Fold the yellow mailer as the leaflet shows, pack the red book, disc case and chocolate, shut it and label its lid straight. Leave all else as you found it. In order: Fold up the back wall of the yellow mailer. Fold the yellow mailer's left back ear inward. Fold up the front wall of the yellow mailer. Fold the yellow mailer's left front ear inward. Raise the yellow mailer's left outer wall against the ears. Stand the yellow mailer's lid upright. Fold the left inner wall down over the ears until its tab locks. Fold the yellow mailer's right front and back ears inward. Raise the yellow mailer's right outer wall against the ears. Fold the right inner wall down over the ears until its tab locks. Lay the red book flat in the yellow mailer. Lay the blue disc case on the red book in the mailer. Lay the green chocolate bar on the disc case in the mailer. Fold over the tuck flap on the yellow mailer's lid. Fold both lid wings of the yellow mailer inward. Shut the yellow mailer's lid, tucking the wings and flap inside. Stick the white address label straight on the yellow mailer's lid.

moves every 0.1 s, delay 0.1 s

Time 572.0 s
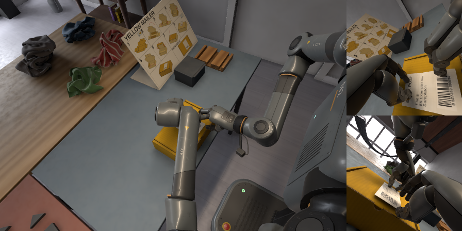C556 R513672351455583532433444549024t517526624i525567624m506567625r487541566e603629396 L487675363500600504495504400006t517469623i525438625m506456575r487460567e491636248

R502499499
hold
hold
R507492507t500494500i501506500m500506500
R515483514t500488500i501512500m500512500
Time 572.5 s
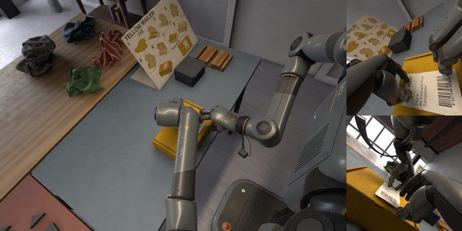C556 R514672350455583532433444549024t517526624i525567624m506567625r487541566e603630396 L487675363500600504495504400006t517469623i525438625m506456575r487460567e491636248

R518481518t500483500i502516500m500516500e520477515
R517483520500499500500t500482500i502517500m500518500e521471516
R514487527501497501500t500482500i502517500m500518500e526463516 Lt501500500
R512490535501496502500t500485501i502517501m500518500e531456514
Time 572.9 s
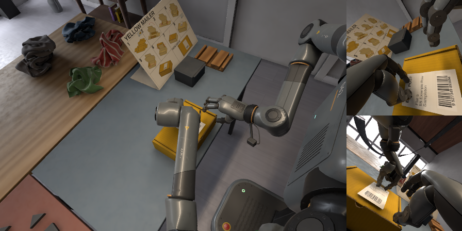C556 R521664357454583532432444548056t517511624i527583625m506583625r487541566e612620402 L487675363500600504495504400006t516469623i525438625m506456575r487460567e491636248

R511492538501496502500t500483498i501513500m500518500e530452511
R511494540501496502500t500488497i501507499e529450507
R511494540501495502500t500493498i501505498e526451501 Lt501500501
R510495539501495502500
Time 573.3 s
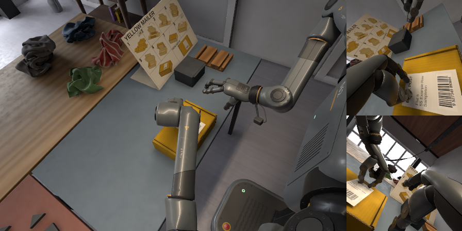C556 R526660374450581530431442543096t517490623i528600625m506605625r487541566e625599407 L487675363500600504495504400006t517470623i525438625m506456575r487460567e491636248

R510494540501495502500
R510495538501496501500
R506497524 Lt501500500
R502499508501499500500
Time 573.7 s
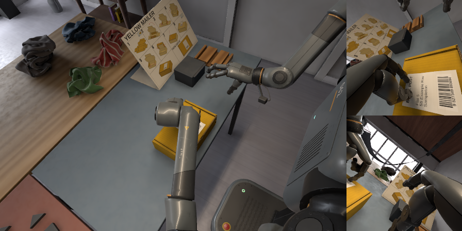C556 R530658391446579528430439537096t517487622i529601625m506607625r487541566e634581405 L487674363500600504495504400006t517470624i525438625m506456575r487460567e491636248

hold
R499501500500500500500
hold
L500503500t501500499
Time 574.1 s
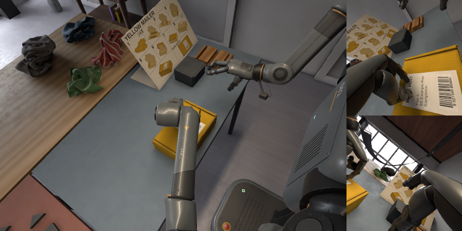C556 R531658393446579528429439536096t517487622i529601625m506607625r487541566e635579404 L487675363500600504495504400006t517469624i525438625m506456575r487460567e491636248

L500497500
L501490499
L508489495t499500500
L515495491
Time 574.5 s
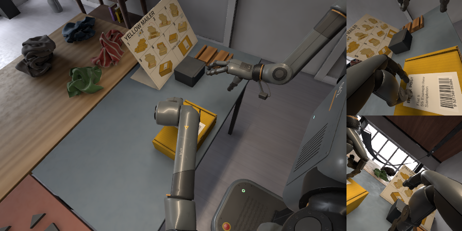C556 R531658393446579528429439536096t517487622i529601625m506607625r487541566e635579404 L487673363500600504495504400006t518469623i525438625m506456575r487460567e490636248

L511503493
L504508497
L500511500
L499510500
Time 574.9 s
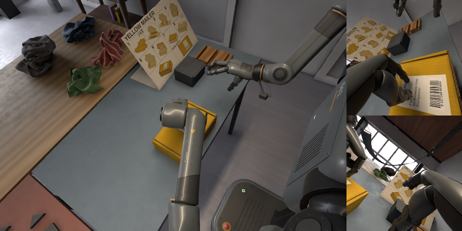C556 R531658393446579528429439536096t517487622i529601625m506607625r487541566e635579404 L492673360500600504495504400006t517469623i525438625m506456575r487460567e492637245

L500505500
L500502499
L500496500
L501490499
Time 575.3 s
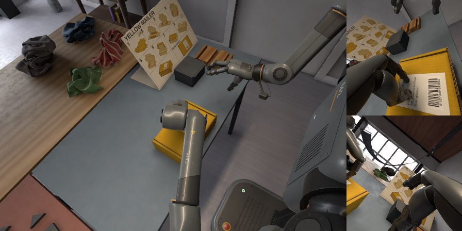C556 R531658393446579528429439536096t517487622i529601625m506607625r487541566e635579404 L492675360500600504495504400005t516469623i525438625m506456575r487460567e492638245

L508489494
L515495489
L512503491
L504508497
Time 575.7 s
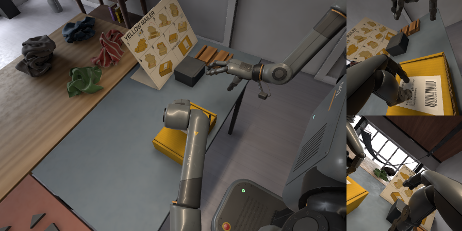C556 R531658393446579528429439536096t517487622i529601625m506607625r487541566e635579404 L495672358500600504495504400005t517469623i525438625m506456575r487460567e493638243

L500510501
L500509501
L500506500
L500502499
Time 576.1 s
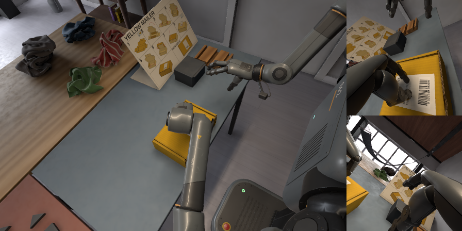C556 R531658393446579528429439536096t517487622i529601625m506607625r487541566e635579404 L496675357500600504495504400006t517469623i525438625m506456575r487460567e494639242

L500496499
L501489499t501501501
L509489494
L516496489
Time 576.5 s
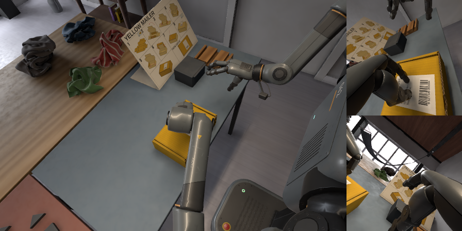C556 R531658393446579528429439536096t517487622i529601625m506607625r487541566e635579404 L496673357500600504495504400006t517469623i525438625m506456575r487460567e493639242

L512503491
L504508496
L500510500
L500510501
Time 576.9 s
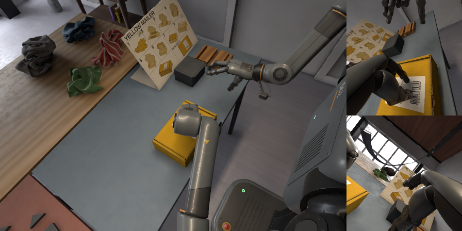C556 R531658393446579528429439536096t517487622i529601625m506607625r487541566e635579404 L501673353500600504495504400006t517470624i525438625m506456575r487460567e495640239

hold
L500503499
L500496500
L501490499t500500499
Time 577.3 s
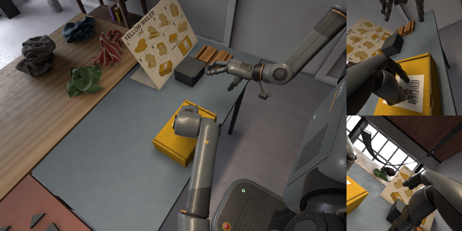C556 R531658393446579528429439536096t517487622i529601625m506607625r487541566e635579404 L501675354500600504495504400006t517469624i525438625m506456575r487460567e496640239

L508490494
L515495489
L512502491
L504507497
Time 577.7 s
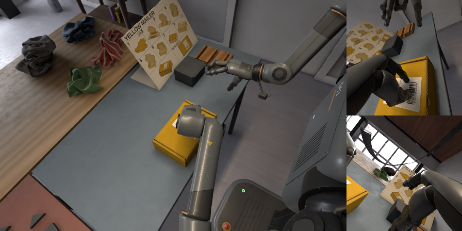C556 R531658393446579528429439536096t517487622i529601625m506607625r487541566e635579404 L504672351500600504495504400006t517469623i525438625m506456575r487460567e496641237

L500510500
L499510501
L500506500
hold
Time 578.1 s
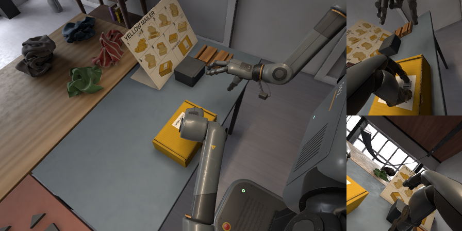C556 R531658393446579528429439536096t517487622i529601625m506607625r487541566e635579404 L505676351500600504495504400006t517470623i525438625m506456575r487460567e498641236

Lt500500501
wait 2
Lt501501501
L500502500
L499498500t501502501
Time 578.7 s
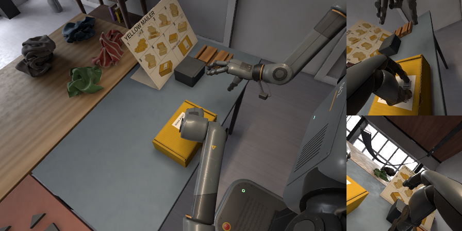C556 R531658393446579528429439536096t517487622i529601625m506607625r487541566e635579404 L505675351500600504495504400005t516469624i525438625m506456575r487460567e498641236

L499492500
L499488500t500501500
L498487499
L490489492502498500500t500499499
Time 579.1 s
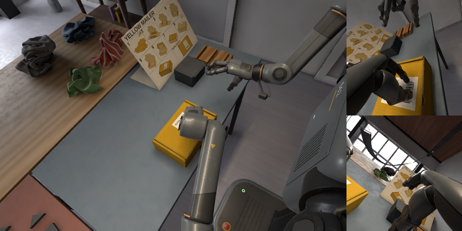C556 R531658393446579528429439536096t517487622i529601625m506607625r487541566e635579404 L505672350500600504495504400007t517470624i525438625m506456575r487460567e497641236

L481492484505496500500
L476494480506496500500
L475494480506496500500
L476494480505495500500
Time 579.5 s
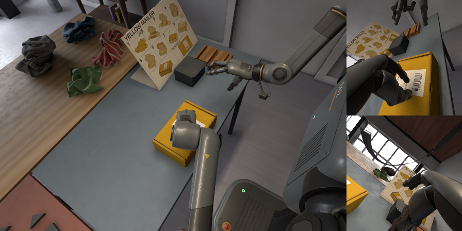C556 R531658393446579528429439536096t517487622i529601625m506607625r487541566e635579404 L497668344499599511500511401006t517469623i525438625m506456575r487460567e497639228

L476494481505495500500
L476494481506496500500
L478495482505496500500
L486497488503497500500
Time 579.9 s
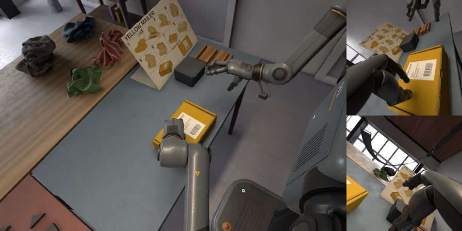C556 R531658393446579528429439536096t517487622i529601625m506607625r487541566e635579404 L486666336498598519507519402006t517469623i525438625m506456575r487460567e499634215

hold
hold
hold
hold
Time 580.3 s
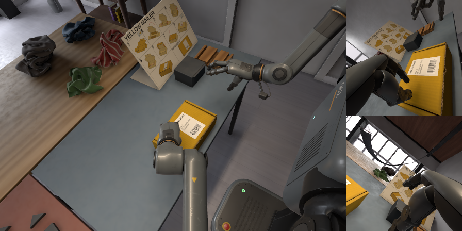C556 R531658393446579528429439536096t517487622i529601625m506607625r487541566e635579404 L484665334498598521509521403006t517469623i525438625m506456575r487460567e500633212

L510502508498502500500
L521504517495504500500
L525504521494504500500
L524504521494504500500
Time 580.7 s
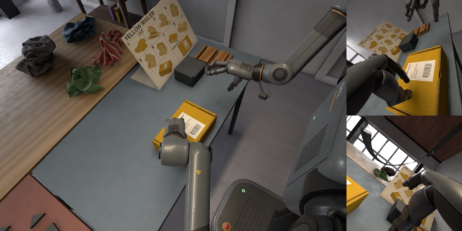C556 R531658392446579528429439536096t517487622i529601625m506607625r487541566e635579404 L490666338499599516505516401006t517469623i525438625m506456575r487460567e499635217

L524504520494505500500
L524504520495505500500
L524504519495504500500
L523505518495504500500
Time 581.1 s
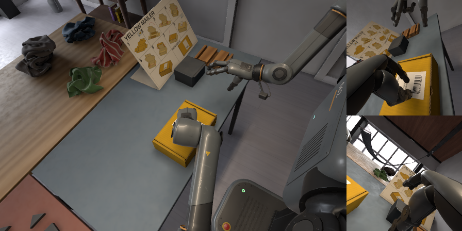C556 R531658393446579528429439536096t517487622i529601625m506607625r487541566e635579404 L500668347500600508498508400006t517469623i525438625m506456575r487460567e496639230

L516506514497503500500
L508508508
L504509504
L503509503
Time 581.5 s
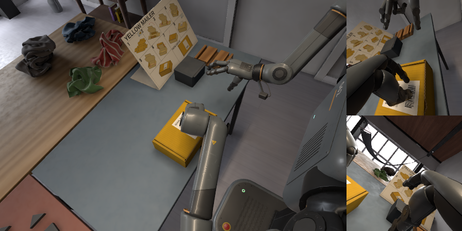C556 R531658393446579528429439536096t517487622i529601625m506607625r487541566e635579404 L506671353500600503495503400006t517469623i525438625m506456575r487460567e496640238

L501508502
L501507501
L501507501
L500506500
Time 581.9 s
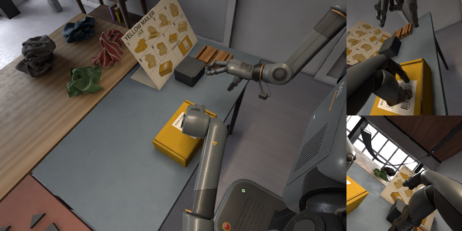C556 R531658393446579528429439536096t517487622i529601625m506607625r487541566e635579404 L507675353500600504495504400006t517469623i525438625m506456575r487460567e497642239

L500504499
L500502499
L500495500
L498489501
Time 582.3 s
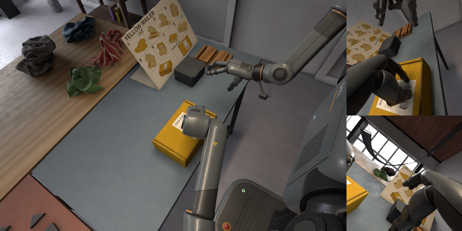C556 R531658393446579528429439536096t517487622i529601625m506607625r487541566e635579404 L507675353500600504495504400005t517469623i525438625m506456575r487460567e498642239

L490489506
L485494510
L489502508
L496508503
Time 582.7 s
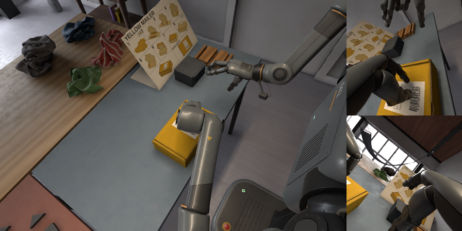C556 R531658393446579528429439536096t517487622i529601625m506607625r487541566e635579404 L503672356500600504495504400005t517469623i525438625m506456575r487460567e495640241

L500510500
L501509499
hold
L499502500
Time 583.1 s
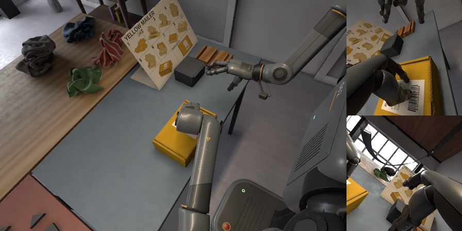C556 R531658393446579528429439536096t517487622i529601625m506607625r487541566e635579404 L503675357500600504495504400005t517469623i525438625m506456575r487460567e496641242

L499496500
L498489501
L491489507
L485494511
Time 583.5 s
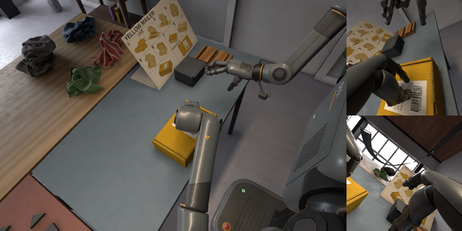C556 R531658393446579528429439536096t517487622i529601625m506607625r487541566e635579404 L502673357500600504495504400006t517469623i525438625m506456575r487460567e495640242

L489502508
L496507503
L500510500
L501509499
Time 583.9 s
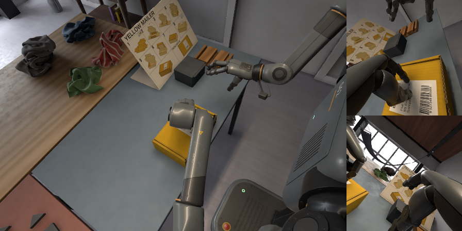C556 R531658393446579528429439536096t517487622i529601625m506607625r487541566e635579404 L498674360500600504495504400006t517469623i525438625m506456575r487460567e493639245

L500505499
L500502499
L500496500
L498490501
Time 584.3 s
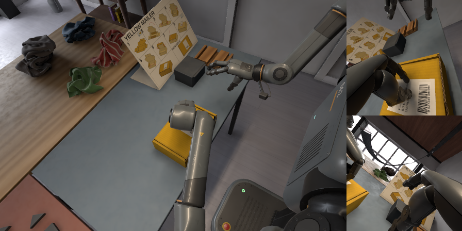C556 R531658393446579528429439536096t517487622i529601625m506607625r487541566e635579404 L498675360500600504495504400005t517469623i525438625m506456575r487460567e494639245

L491489506
L485494510
L489501508
L496508503
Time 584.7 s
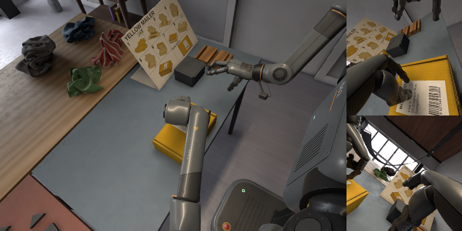C556 R531658393446579528429439536096t517487622i529601625m506607625r487541566e635579404 L494672363500600504495504400005t517469623i525438625m506456575r487460567e492638247

L500510500
L501509499
hold
hold
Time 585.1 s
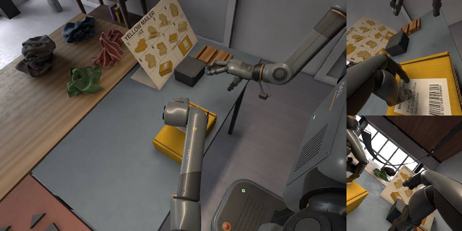C556 R531658393446579528429439536096t517487622i529601625m506607625r487541566e635579404 L493675363500600504495504400005t517469623i525438625m506456575r487460567e492638248

L500496500
L498490501
L492489506
L487494510
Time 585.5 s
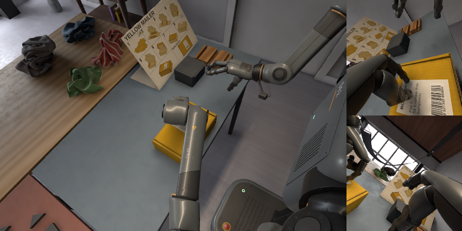C556 R531658393446579528429439536096t517487622i529601625m506607625r487541566e635579404 L493672363500600504495504400005t517469623i525438625m506456575r487460567e492638248

L490502507
L496507503
L500510500
L500509499
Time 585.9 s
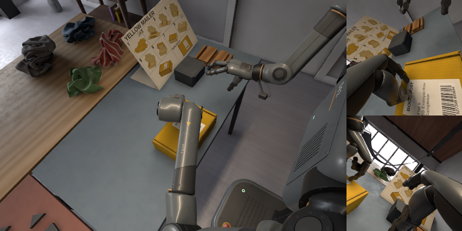C556 R531658393446579528429439536096t517487622i529601625m506607625r487541566e635579404 L489674366500600504495504400005t517469623i525438625m506456575r487460567e491636251

L500505499
hold
L500504500
Lt500501501
Lt499501501
hold
L500503500t499505500i500497500
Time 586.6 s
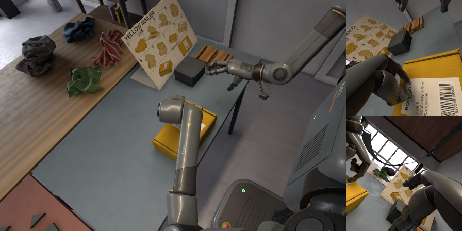C556 R531658393446579528429439536096t517487622i529601625m506607625r487541566e635579404 L489675366500600504495504400005t517469623i525438625m506456575r487460567e491637251

L500499500t500513500i501491500
L499493500t500521500i501486501
L499488500t500524499i501483500
L499486497t500518499i501483500
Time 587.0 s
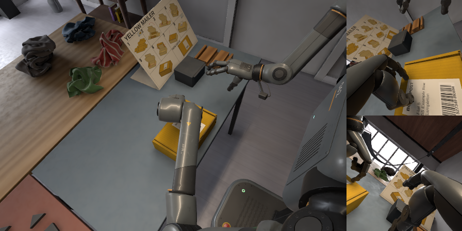C556 R531658393446579528429439536096t517487622i529601625m506607625r487541566e635579404 L489673366500600504495504400025t517483624i526427625m506456575r487460567e491636251

L495483488t500514500i502482500
L490480479t500514500i501482500
L487480474t501514499i502483499
L486480472500499500500t500512498i501488498
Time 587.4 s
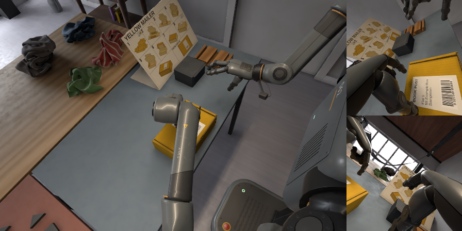C556 R531658393446579528429439536096t517487622i529601625m506607625r487541566e635579404 L486665359500600504495504400057t516504623i528404625m506456575r487460567e489634246

L485484470501496500500t500507499
L485487468502494500500
L484491466502491500500
L483494465503489500500
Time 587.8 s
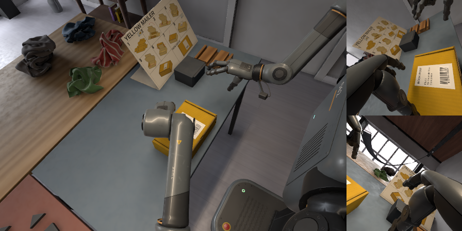C556 R531658393446579528429439536096t517487622i529601625m506607625r487541566e635579404 L480658346499600507502507400071t516513622i529395624m506456575r487460567e488632233

L483495464503489500500
L483495464503489501500
L483495464504489501500
L483496464504488500500
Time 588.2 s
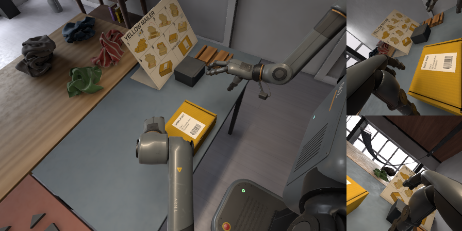C556 R531658393446579528429439536096t517487622i529601625m506607625r487541566e635579404 L473656332497599511517511402071t517513622i529395623m506456575r487460567e494630216

L483496464503488501500
L485496467503489501500
L491498480
L497499494500498500500
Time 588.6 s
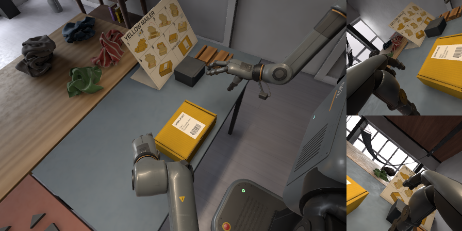C556 R531658393446579528429439536096t517487622i529601625m506607625r487541566e635579404 L466654315494598517535518408071t517513622i529395623m506456575r487460567e503627201

hold
hold
L500501500
hold
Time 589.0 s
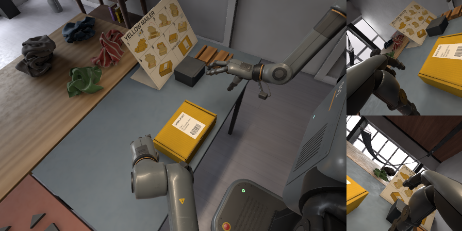C556 R531658393446579528429439536096t517487622i529601625m506607625r487541566e635579404 L465654315494598516536517408071t517513622i529395623m506456575r487460567e504626200

hold
hold
hold
hold
